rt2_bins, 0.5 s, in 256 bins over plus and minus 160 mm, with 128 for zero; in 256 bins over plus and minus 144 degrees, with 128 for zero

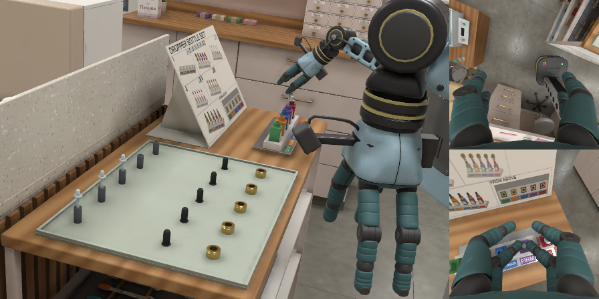R 221 -763 1010, 53 -36 -77, -57 -82 0, 23, tips 19 -20 131, 19 20 131, -19 10 132, -19 -10 132. L 357 403 1162, 0 0 -100, 0 -100 0, 112, tips 19 66 131, 19 -66 131, -19 -66 131, -19 66 131. Base. Camera 564 903 1459, -10 -92 -38, -99 6 10

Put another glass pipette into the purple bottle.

0 128 128 109 128 128 128 202 128 128 128 128 128 128 128 128 128 128 128 128 128 128 128 128 128 128 0 128 128 128 128 128 128 128 128 128 128 128 128 128 128 128
